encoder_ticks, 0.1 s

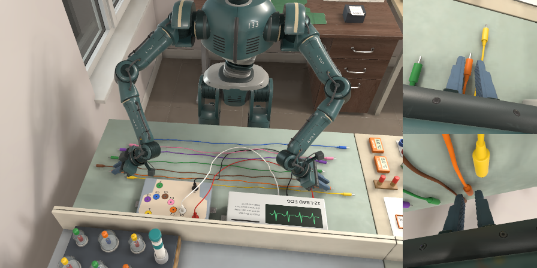R joints 77 36 -119 68 53 -87 -43, 517 -444 25, 1 -77 -64, 100 1 -1, 18. L joints 73 31 -110 70 51 -97 -39, 511 372 28, -1 77 -64, 100 1 -1, 18. Torso joints 489. Base. Camera 1301 48 1145, -66 -12 -74, -13 99 -4
2928,2457,699,2816,2656,1059,1559,18,2883,2396,797,2839,2633,944,1606,18,489,0,0,2048

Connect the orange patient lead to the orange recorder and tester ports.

2913,2449,700,2798,2652,1071,1562,18,2868,2387,796,2820,2627,957,1608,18,489,0,0,2048
